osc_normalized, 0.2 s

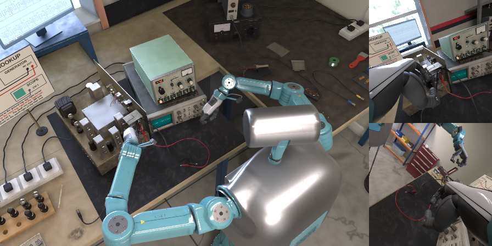R 500 -83 145, -2 21 -98, -2 98 21, 10, tips 17 29 106, 18 64 108, 6 43 74. L 521 259 276, 16 -42 -89, -98 0 -18, 13, tips 17 -27 107, 18 -67 107, 6 -44 74. Base. Camera -236 508 1389, 51 -32 -80, -58 -81 -5

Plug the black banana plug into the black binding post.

[-0.015, 0.159, -0.133, -0.065, -0.078, 0.321, 0.80, 0.000, 0.000, 0.000, 0.000, 0.000, 0.000, 0.000, 0.000, 0.000, 0.000, 0.000, 0.000, 0.000, 0.000, 0.000, 0.72, 0.000, 0.000, 0.000, 0.000, 0.000, 0.000, 0.000, 0.000, 0.000, 0.000, 0.000, 0.000]
